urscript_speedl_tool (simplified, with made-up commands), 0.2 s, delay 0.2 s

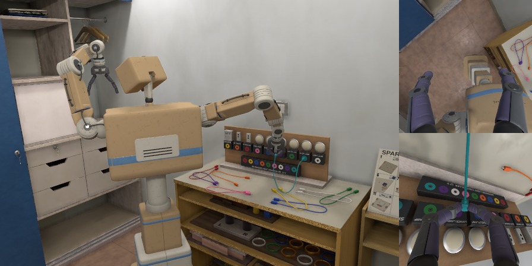R 416 566 1744, 9 82 56, -95 -9 29, 7, tips 0 -13 144, 0 10 144. L -529 153 1687, -4 99 15, 95 0 30, 126, tips 0 75 146, 0 -74 147. Base. Camera 741, -1 23 97, 100 5 0

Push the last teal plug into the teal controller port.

right: speedl(in_tool([0.063, -0.136, 0.172, 0.37, 0.03, 0.35]), a=5)
right: rq_move(255)
right: set_thumb([0.000, 0.000, 0.000])
right: set_index([0.000, 0.000, 0.000])
left: speedl(in_tool([0.002, 0.003, 0.000, 0.00, 0.00, 0.00]), a=5)
left: rq_move(0)
left: set_thumb([0.000, 0.000, 0.000])
left: set_index([0.000, 0.000, 0.000])
set_base([0.000, 0.000, 0.00])
